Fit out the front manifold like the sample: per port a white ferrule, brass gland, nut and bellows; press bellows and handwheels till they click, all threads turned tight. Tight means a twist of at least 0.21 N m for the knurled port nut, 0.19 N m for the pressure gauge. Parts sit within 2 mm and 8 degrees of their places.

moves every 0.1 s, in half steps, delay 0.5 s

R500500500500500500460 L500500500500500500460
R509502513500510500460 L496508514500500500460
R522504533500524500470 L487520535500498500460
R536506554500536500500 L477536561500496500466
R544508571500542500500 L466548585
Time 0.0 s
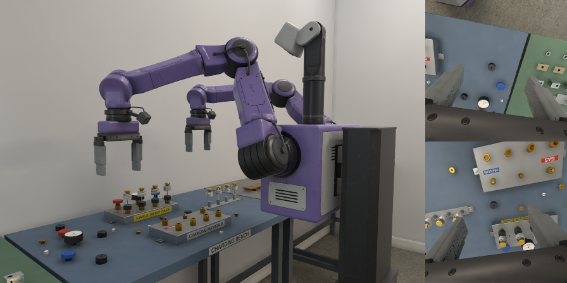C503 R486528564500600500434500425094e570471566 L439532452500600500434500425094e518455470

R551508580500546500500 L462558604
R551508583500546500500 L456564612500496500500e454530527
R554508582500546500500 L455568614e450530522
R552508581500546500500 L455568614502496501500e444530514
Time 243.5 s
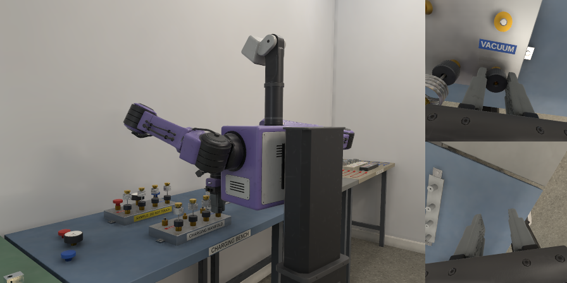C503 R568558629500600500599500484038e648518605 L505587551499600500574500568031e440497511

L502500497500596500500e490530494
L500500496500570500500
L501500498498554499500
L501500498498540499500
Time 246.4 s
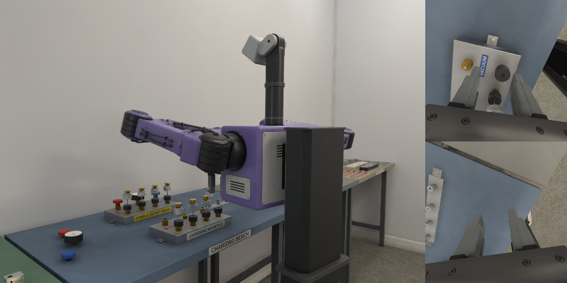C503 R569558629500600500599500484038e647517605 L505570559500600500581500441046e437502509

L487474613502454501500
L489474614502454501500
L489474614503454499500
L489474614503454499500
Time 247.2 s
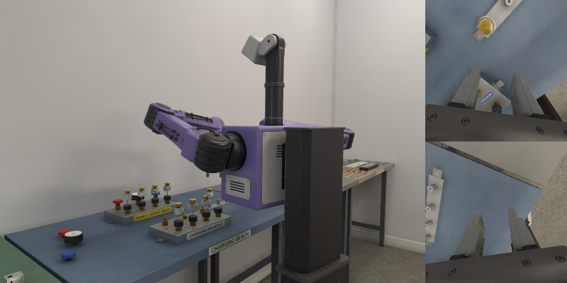C503 R568558629500600500599500484038e647517605 L502560597500600499600500491046e453495527

L495512537502462501500
L496512517
hold
hold
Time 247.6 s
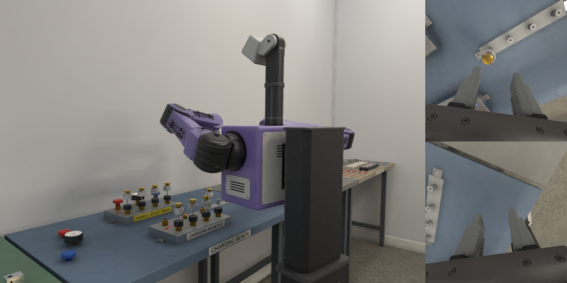C503 R568558629500600500599500484038e647517605 L500556616500600499598500522046e469496539

hold
L500500500
B499500501
B493500510
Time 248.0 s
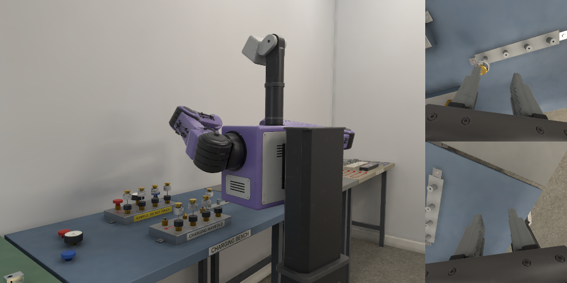C503 R569558629500600500599500484038e647517605 L500557621500600500593500537046e473498541

B483500523
R500498496 L500498496500498500500 B477499531
B482500526
hold
hold
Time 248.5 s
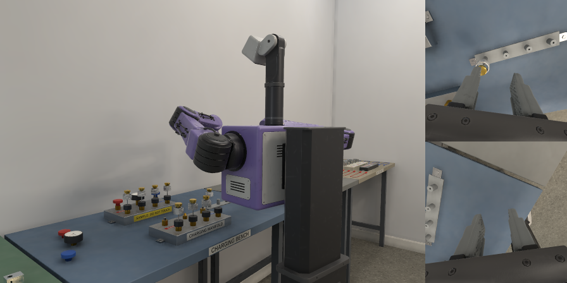C503 R568558629500600500599500484038e648517605 L500557621500600500593500538046e473498541

hold
hold
R503496495
hold
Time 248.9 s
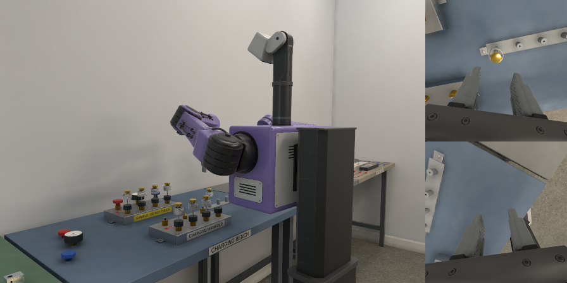C503 R565557622500600500600500492038e645517606 L497556609500600501589500545046e476498529

hold
hold
hold
hold
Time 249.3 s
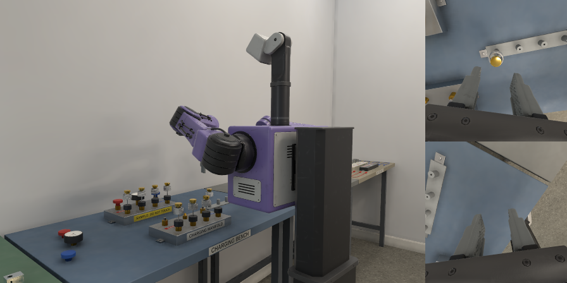C503 R564558624500600499600500491038e644517606 L496558611500600500589500545046e476498529

hold
L501498498
Le496508500
Le500500500
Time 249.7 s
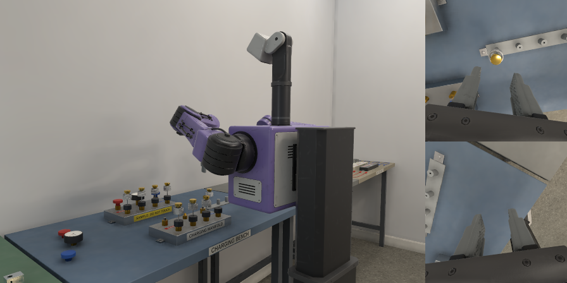C503 R564558624500600500600500491038e645517605 L496557611500600500589500545046e476498529

hold
L498510499500500500496
L499532497500498500500
L501556498500496500500
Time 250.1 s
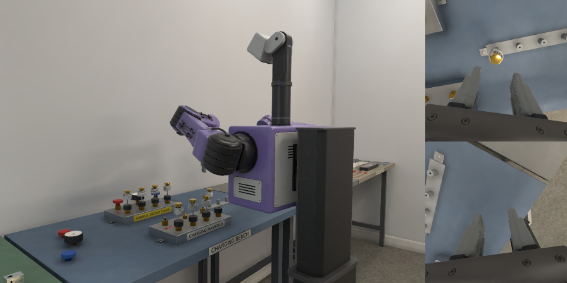C503 R564557623500600500600500491038e645517605 L496557611500600500589500545046e476498529

L500572500
L500574500500496500500
L500560500500496500500
L501542498500496500500
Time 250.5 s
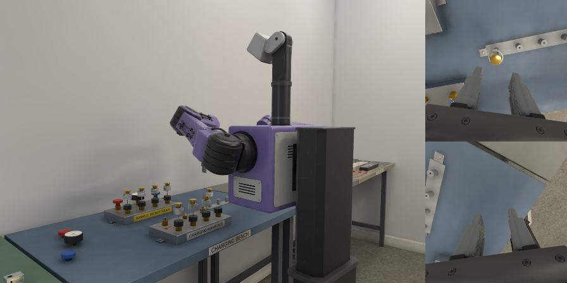C503 R564558624500600500600500491038e645517605 L496558611500600500589500545042e476498529

L500522500
hold
hold
hold
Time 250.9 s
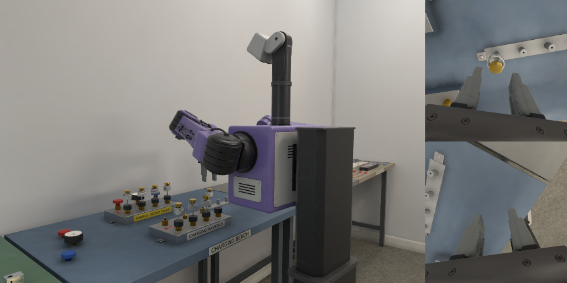C503 R564558624500600500600500491038e645517605 L496569611500600500588500547042e475502530

L498514499
L497528498
L497534498
L498530499
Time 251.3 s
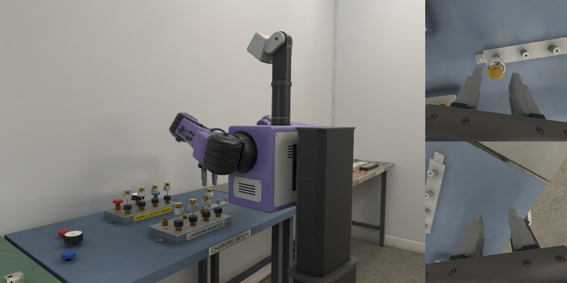C503 R564558624500600500600500491038e645517605 L496573611500600500588500548042e475504531

L500518500
hold
hold
hold
L500500500501500498460
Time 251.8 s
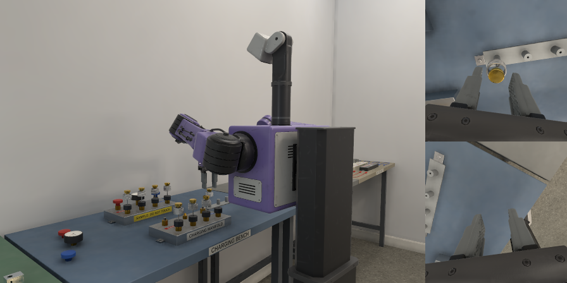C503 R564558624500600500600500491038e645517605 L496577611500600500588500548042e475506531

L500500500501500498460
L500500500500500500460
hold
hold
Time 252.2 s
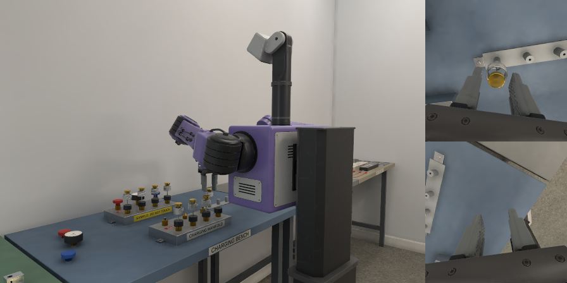C503 R564558624500600500600500491038e645517605 L496579611500600500588500548042e475507531

hold
L498474499
L498446499e495482492
L499410497
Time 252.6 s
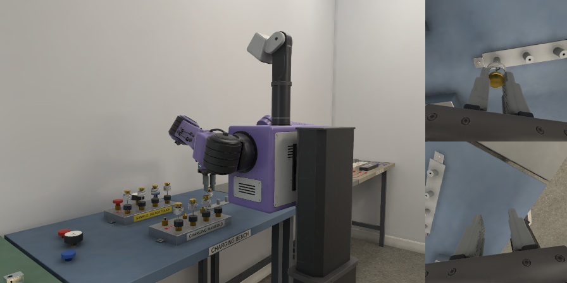C503 R564558624500600500600500491038e645517605 L496579611500600500588500548023e474507531

L501392491
L507392467
L511408435500500500500
L516440401
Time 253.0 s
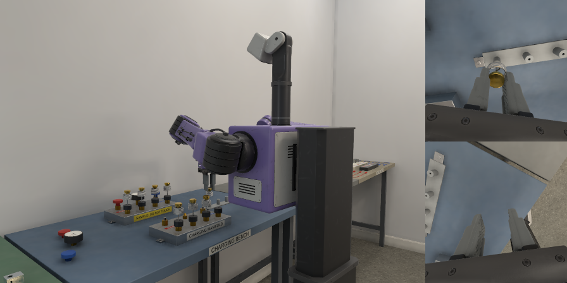C503 R564558624500600500600500491038e645517605 L496577611500600500588500548023e475506531

L518470379
L522490366e438450412
L522500362e440460412
L522502362e447466412
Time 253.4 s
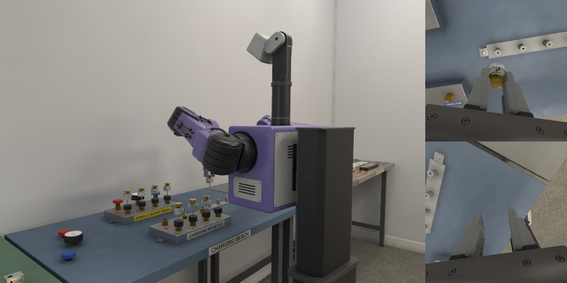C503 R564558624500600500600500491038e645517605 L497559606500600500588500548023e472495526

L524502363e456468413
L524502363
L522504369
L520512384
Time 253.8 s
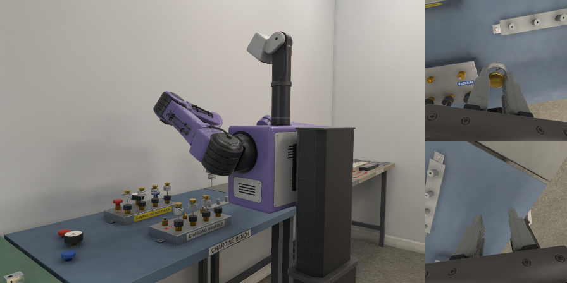C503 R564558624500600500600500491038e645517605 L499555589500600501587500549023e464487516

L516522405
L511530435
L507534464
L503524485
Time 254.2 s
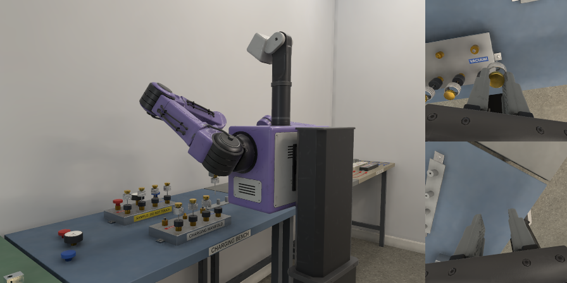C503 R564558624500600500600500491038e645518605 L503555566500600501587500549023e456481501

L502514494
hold
hold
hold
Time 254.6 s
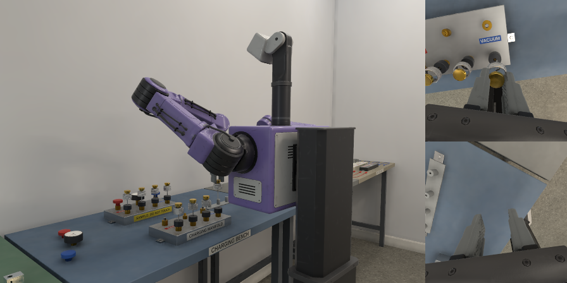C503 R564558624500600500600500491038e645518606 L505559551500600500587500548023e452479491

hold
L500502500
L497506501
L497510501
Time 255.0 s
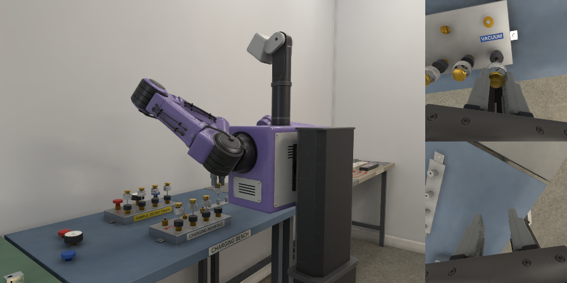C503 R564558624500600500600500491038e645518606 L505561550500600500587500549023e452480491

L498512499
L500514500
L500514500
L500514500
L500514500e494512506
L500514500
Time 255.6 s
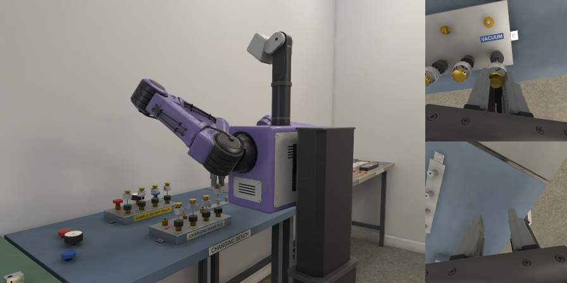C503 R564558624500600500600500491038e645518606 L505562550500600500587500548023e451480491

L502514501
L502514501
L503514499
L501514498
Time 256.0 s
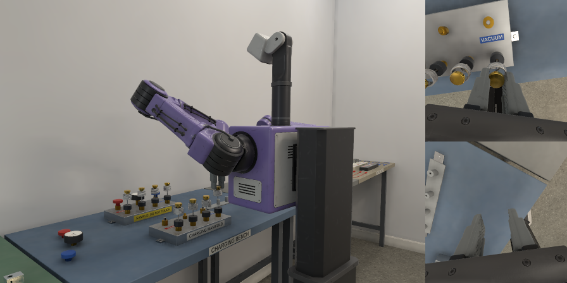C503 R564558624500600500600500491038e645518606 L505564550500600500587500548023e451481492

L500514500
L500514500
L502516501
L500516500
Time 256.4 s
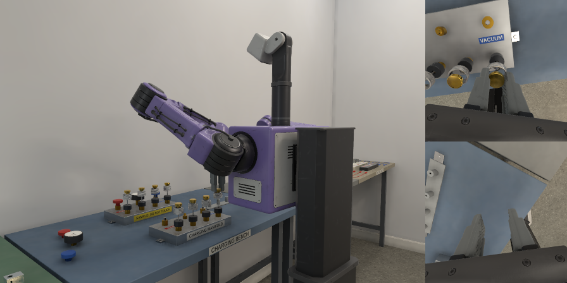C503 R564558624500600500600500491038e645518606 L505566550500600500587500548023e451482493

L500514500
L500518500
L500524500
L500526500
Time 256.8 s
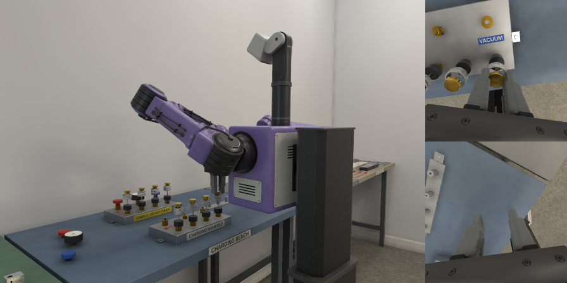C503 R564558624500600500600500491038e645518606 L505569550500600500587500548023e451483494

L497500501
hold
hold
hold
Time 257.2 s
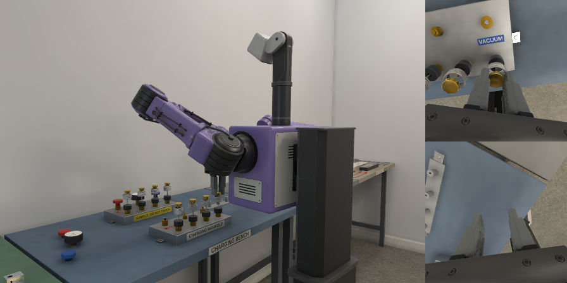C503 R565557623500600500600500491038e645518606 L505570550499600500587500548023e451484495

hold
hold
L498500499
L498502499
